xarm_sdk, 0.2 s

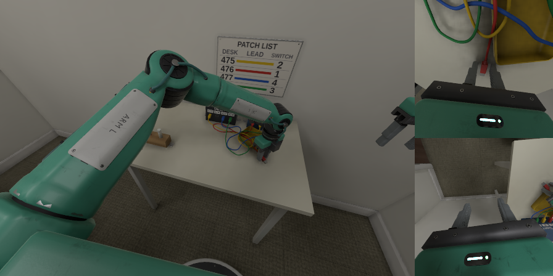R 519 -436 236, 0 0 -100, 0 100 0, 60. L 596 -139 19, 0 0 -100, 63 -78 1, 27. Camera 136 13 532, 71 14 -69, 19 -98 0
right.set_servo_cartesian([519.1, -435.7, 236.0, -180.0, 0.1, -179.8])
right.set_gripper_position(462)
left.set_servo_cartesian([596.0, -139.4, 19.3, 179.7, 0.1, 38.7])
left.set_gripper_position(207)

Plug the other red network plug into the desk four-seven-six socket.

right.set_servo_cartesian([519.2, -435.7, 235.9, -180.0, 0.1, -179.8])
left.set_servo_cartesian([595.6, -139.7, 19.2, 179.7, -0.1, 38.7])
left.set_gripper_position(0)
